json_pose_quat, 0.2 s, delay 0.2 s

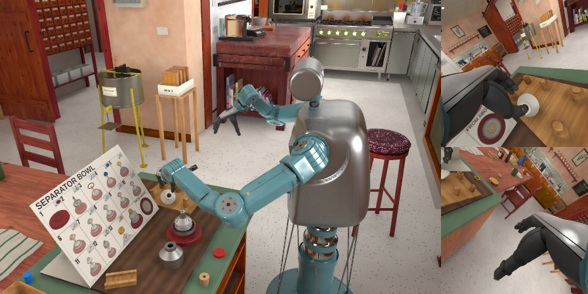R 486 -219 1011, 0 0 -100, 100 0 0, 96, tips 15 -12 123, 21 106 124, 4 106 125. L 634 160 910, 7 -31 -95, -84 50 -22, 40, tips 16 -19 124, 21 -74 125, 4 -75 125. Base. Camera 54 1303 1697, 26 -86 -44, -96 -29 -1
{"right": {"position": [0.486, -0.219, 1.011], "rotation": [0.000, -0.707, -0.707, 0.000], "gripper": 0.096, "thumb": [0.015, -0.012, 0.123], "index": [0.021, 0.106, 0.124], "middle": [0.004, 0.106, 0.125]}, "left": {"position": [0.634, 0.160, 0.910], "rotation": [0.044, 0.475, -0.865, 0.152], "gripper": 0.040, "thumb": [0.016, -0.019, 0.124], "index": [0.021, -0.074, 0.125], "middle": [0.004, -0.075, 0.125]}, "base": [0.000, 0.000, 0.000]}

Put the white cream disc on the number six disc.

{"left": {"position": [0.629, 0.167, 0.905], "rotation": [0.069, 0.573, -0.786, 0.222], "gripper": 0.041, "thumb": [0.015, -0.020, 0.124], "middle": [0.004, -0.074, 0.125]}}
